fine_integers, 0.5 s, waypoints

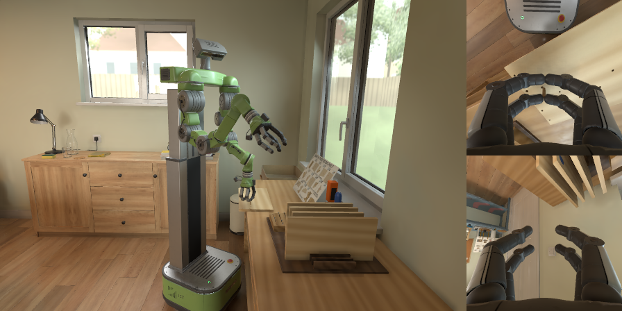R 628 -355 1185, 75 -16 -64, 21 98 0, 36, tips 18 -26 147, 18 26 147, -18 26 147, -18 -26 146. L 322 18 774, 4 0 -100, 0 100 0, 0, tips 18 7 130, 18 -6 129, -18 -8 131, -18 8 131. Base. Camera 992 -1337 1362, -49 85 -20, 87 50 1
62808,-35469,118486,2422,22562,-1075,3570,1837,-2580,14655,1842,2590,14671,-1842,2629,14664,-1842,-2610,14630,32213,1805,77417,57,31060,41,0,1849,744,12992,1842,-622,12946,-1842,-836,13070,-1842,819,13096,0,0,0

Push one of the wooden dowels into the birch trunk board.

62768,-35465,118513,2420,22560,-1078,3585,1837,-2582,14660,1842,2672,14634,-1842,2683,14630,-1842,-2665,14639,32395,1481,76682,54,31062,43,0,1850,675,12949,1842,-462,12831,-1842,-466,12855,-1842,473,12887,-15,-2,-1
